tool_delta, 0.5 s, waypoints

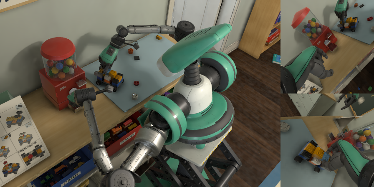R -108 1039 1158, -19 98 10, -45 0 -89, 15, tips 14 26 124, 15 67 125, 7 45 63, -10 43 56, -22 42 51. L -182 962 816, 0 100 0, 45 0 -89, 29, tips 15 -17 124, 15 -77 125, 6 -44 74, -10 -41 66, -22 -39 60. Base. Camera 1140, 5 72 69, 100 -6 0

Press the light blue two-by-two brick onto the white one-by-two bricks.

R500500500500501500485t502513497i502488497m500500500r500500500l501500501 L500499500500500500501t500500500i500501500m501501500r500500500l501500500 B500500500
